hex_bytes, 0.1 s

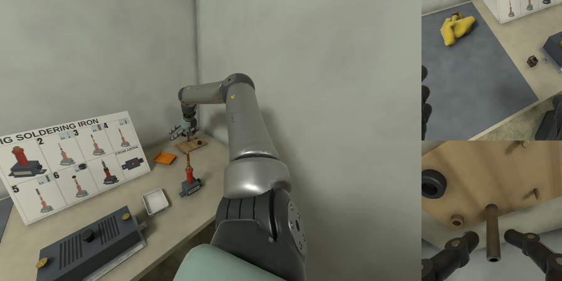R -134 446 809, -13 90 41, -95 0 -31, 26, tips 0 -23 145, 23 100 131, 0 21 146, -23 102 129. L -574 242 -122, -14 67 73, 99 4 16, 126, tips 0 76 145, 23 -74 147, 0 -74 147, -23 -74 147. Base. Head -67 31. Camera 510, 0 52 86, 100 0 0

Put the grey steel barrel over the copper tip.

7FC8087FE800800800D1E80082B8018008008008007D8801800800800800800800800800800000800800800800800800800800800800800800800800800800800
